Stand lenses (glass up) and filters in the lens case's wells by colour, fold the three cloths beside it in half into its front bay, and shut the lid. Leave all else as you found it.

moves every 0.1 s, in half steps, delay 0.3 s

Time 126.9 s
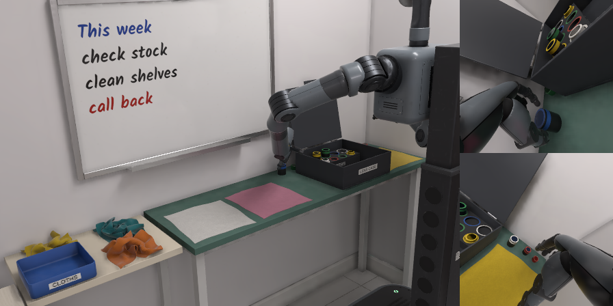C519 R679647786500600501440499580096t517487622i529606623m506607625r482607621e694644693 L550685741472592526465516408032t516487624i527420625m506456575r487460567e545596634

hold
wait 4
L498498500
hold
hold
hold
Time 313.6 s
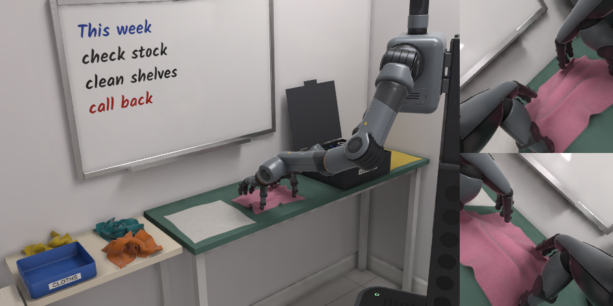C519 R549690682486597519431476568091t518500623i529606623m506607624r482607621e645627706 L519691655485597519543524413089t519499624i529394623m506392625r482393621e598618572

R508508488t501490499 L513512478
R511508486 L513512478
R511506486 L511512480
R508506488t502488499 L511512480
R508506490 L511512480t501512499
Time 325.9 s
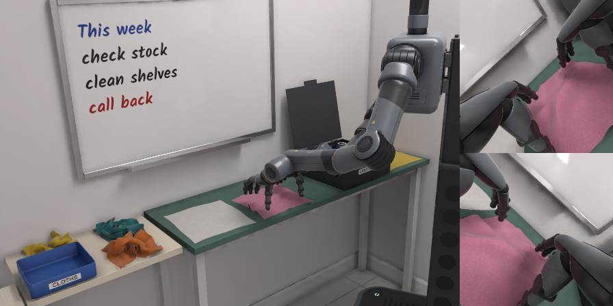C519 R553686678487598516430480569089t517494623i528598625m506599624r483600621e646627709 L522686650489598515544518412083t517502624i528406625m506400625r483401621e600616566

R489500518486500491500t500502500i500498500m500499500r500499500 L483500523488500492500t499498500i500502500m500505500r500504500
R491500516490498494500t500503500i500498500m500499500r500498500 L485498519490500494500t500496500m500501500
R494500512492500494500t501515500i499491500m500494500 L489500514492500496500t500499500m500503500
R496500508494500496500t500501500i500499500m500498500r500498500 L494500510494500498500
Rt500505500i500497500m500498500r500499500 L496500506498500498500
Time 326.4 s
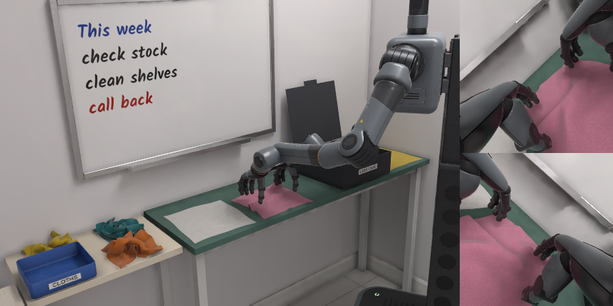C519 R550686683496600504429495570069t517505624i527589625m506591624r484590621e646627712 L517686656497600503546504411066t517494623i527413625m506411625r484412621e592616575

Rt499493500i500503500
R500500500
hold
hold
hold
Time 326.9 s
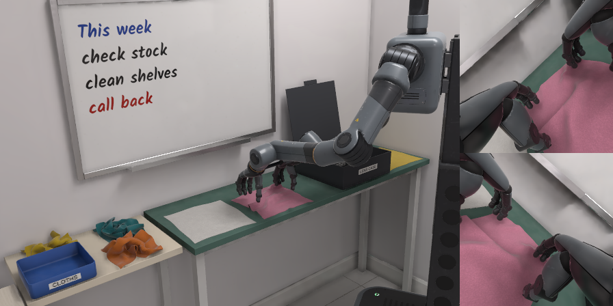C519 R550686684498600501429498570064t516507624i527587625m506587624r484588621e645627712 L516686657499600501546501411065t517494623i527413625m506413625r484412621e590616578

L500500498
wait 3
R498504504498502498500r500499500 L508502492498500498500t500494500i499506500m500506500r501506500
R496506508496502496500t501505500i500498500m500498500 L512506486496502498500t500488500i499511500m500511500r501511500
R496508506t501500500i500501500m500499500 L510510490496502498500t500493500i499507500m500508500r501508500
R498510502t501506500i500497500m500498500 L504510498t500490500i500504500m500502500r500506500
R500512500t500498500i500499500m500500501 L500512500t499500500i500502500m500502500r500502500
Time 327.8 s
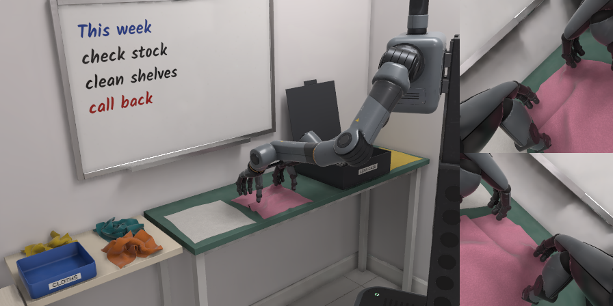C519 R549687684499600500429499571064t516507624i527587625m506587624r484587621e645626712 L517687656500600500546500411059t517491623i527416625m506415625r484415621e591616576

R500512500m500501500 L500512502t500497500i500504500m500504500r500503500
R500510500i500501500m500501500 L500510500t500493499i500506499m500504499
R500508500 L500508500t502479496i499512498m500507499r500502500
R500508500 L500508500t500498500i500502500m500501500
R500508500 L500508500t500506501i500497501
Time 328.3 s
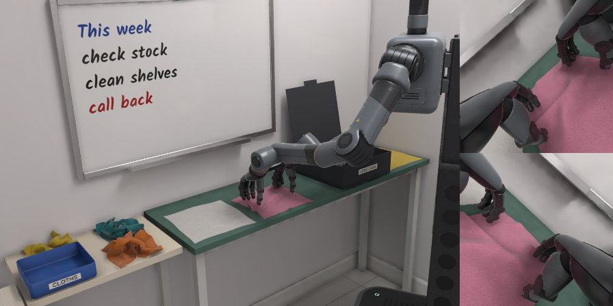C519 R549690685500600499429500571061t517508624i527585625m506586625r484587621e645626711 L518690655500600498545498411043t517483623i526424625m506424625r485423621e591617577

R500506500 L500506500
L500504500
R502502498 L500504500
hold
R500502500
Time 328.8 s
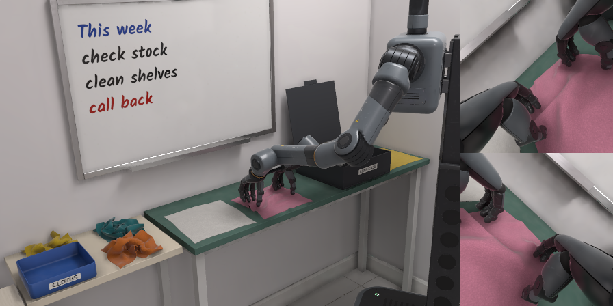C519 R549692685500600499429500571062t517508624i527586625m506587625r484587621e644626711 L518692655500600498545498411039t517481623i526426625m506426624r485425621e591617578

hold
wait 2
L502502500
R500504500 L502504500
R500506500 L500506500
R500506500 L500506500
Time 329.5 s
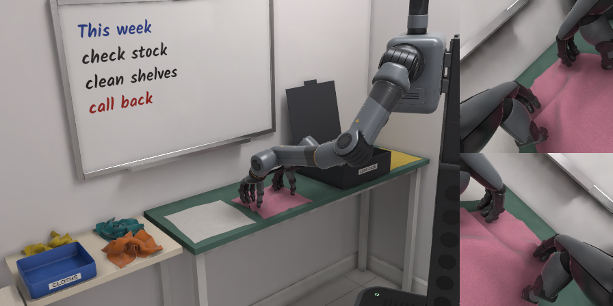C519 R549692685500600499429500571062t517508624i527586625m506587625r484587621e644626711 L518692655500600498545499411040t517481623i526426625m506426624r485425621e591617578

R502506500t500501500m500499500r500495500 L500504500
R502506500t500506500i500497500m500498500 L500506500
Rt500510500i500495500m500497500 L500506500
R500508500m500496500r500498500 L500508500
Rr500498500
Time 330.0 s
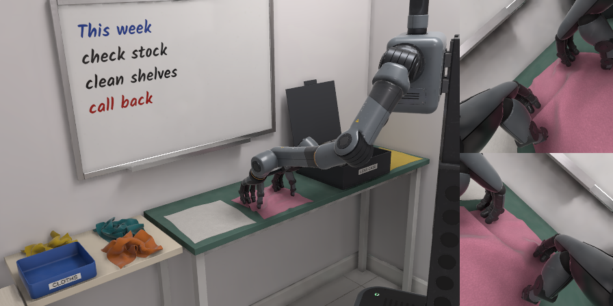C519 R549693685499600500429500571062t517508624i527586625m506587624r484584621e644626710 L518693655500600499545499411040t517481623i526425625m506425624r485425621e591617579

Rt501505500m500496500r500497500 L500508498i500499500
Rt501503500r500497500 Lm500499500
Rt501502500
Ri500501500 Lt499499500
Rt501510499i500496500m500494500r500499500 Lt500495500i500504500m500504500r500505500
R502506502t502523496i499489498m500491499
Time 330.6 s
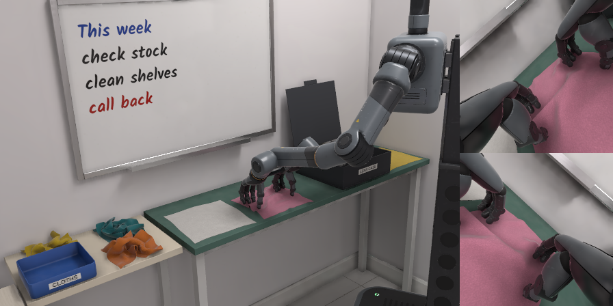C519 R549693684499600499429500571057t516510624i527582625m506585624r485579621e644626710 L518693655500600499545499411040t517482623i526426625m506426624r485425621e591617579

Rt503537491i499481497m500486498r500499500 Li500505500m500504500r500505500
Rt503535489i498479495m500484497r500495500 Lt500499500i500505500m500504500r500505500
R500506500t502525491i499483496m500484498r501491500 Li499506500m500504500r500505500
Rt501514495i499487497m500486498r501488500 Lm500504501r500505500
R500504500i499489497m500489498r501490500 Li499507500m500504501r500505500
R500506500t501511496i499487496m500490498r501492500 L502508496i500502499m500505500r500505500
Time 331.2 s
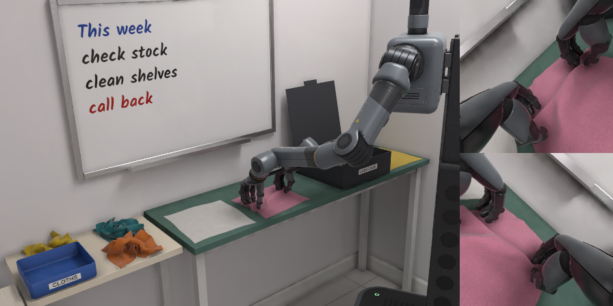C519 R549694685500600500429500571001t519547616i525562622m506568622r485572621e644626710 L518693655500600499545499411035t517481624i526428625m506432624r486433621e591617579

R500506500t501513494i499485495m500491498r501494500 Lm500506499r500505500
Rt502514494m500491498r500495500 Lm500506499r500505500
Rt502515493i499484494r500496500 Lt500492499i500504499m500503499r500501500
Ri499483494m500490497r500497500 Lt502478495i499512498m500505498
Rt502516492m500490497r500497500 L500508496t503466489i498519495m500509496r500499500
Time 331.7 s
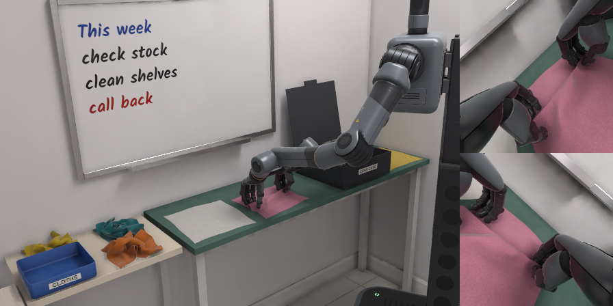C519 R549693685499600500429500571000t519547617i525561623m506562623r486561621e644626710 L518693655500600499545499411031t517480624i526431624m506436625r486440621e591617579

Ri498482494m500489497 Lt504465486i498519493m500511495r500501500
R500506500t502517491i498481493r500498500 Lt503478490i499514495m500511497r500504500
Rt502518491m500489496 L500504500t502482492i499513495m500508498r500504500
Ri498481492m500489496r500498500 L500506500t502482492i499514495m500508498r500504500
Rt503519491 Lt502480491i499516494m500509497r500504500
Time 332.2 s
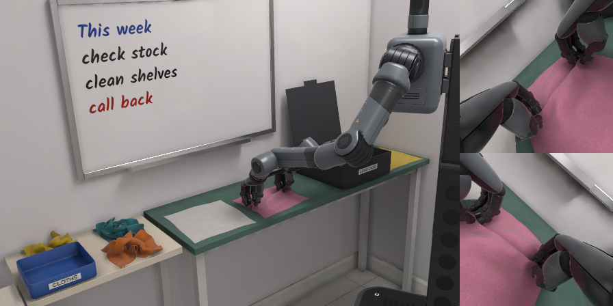C519 R549693685499600500429500570000t518547618i525561624m506561624r486557621e644626710 L518694655500600499545499411000t519457618i525443622m506444622r486441621e591617579

R502506500i498480492m500489496r500498500 Lt502479490i499517494m500510497r500504500
Lm500510496
Rt503519490m500488495 Lt503477489i499518493m500511496r500503500
R502508500i498479491r500499500 L500506498
Lt503476488i499518492m500511495r500502500
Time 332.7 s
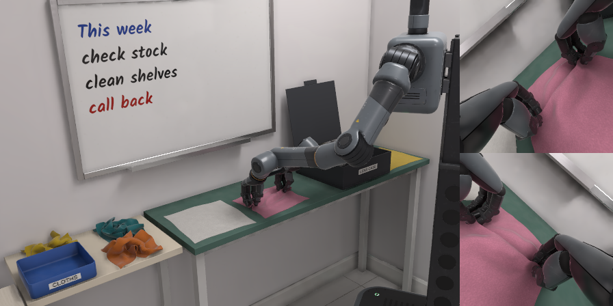C519 R549693685499600500429500570000t518547618i525561624m506560624r487555621e644626710 L518694655500600499545499411000t519458620i524444624m506446624r487448621e591617579

Lt503475488i498519492m500512495r500502500
Lr500502500
hold
Lt503474487i498520491m500512494r500502500
Lt503473486
Lm500512494
R502506500 Li498521490
R502504500 L500504498
R502500500t504520489 L500500498
R502494500r500499499 L500496498m500512494
R500490500m500489495 L500490498
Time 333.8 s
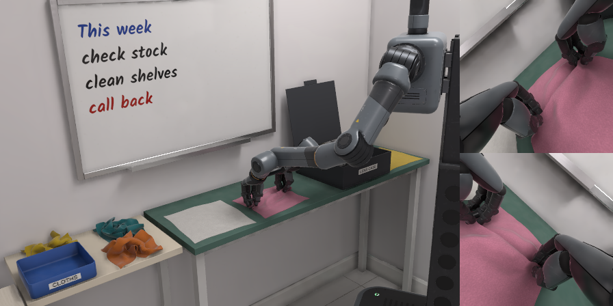C519 R549693685499600500429500570000t517547618i525560624m506559624r487555621e644626710 L518693655500600499545499411000t519458621i524444624m506448624r487452621e591617579

R500484500 L500486500
R500482500i498479491 L500482500i498522490
R500480502 L500480500
R500480502m500489495 L500480500
R500480500 L500478500t503473486m500511494
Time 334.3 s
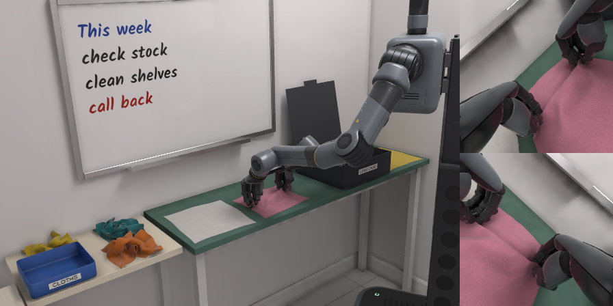C519 R549690684500600499429500571000t517547618i525560624m506559624r487554621e645627711 L518691655500600499545499411000t519458620i524444625m506449624r487452621e591617577

R502482500 L500480500
R502482500 L500482502
R500488500 L500488500m500512494
R500494500 L500494500
L500498500t503472486i498523490
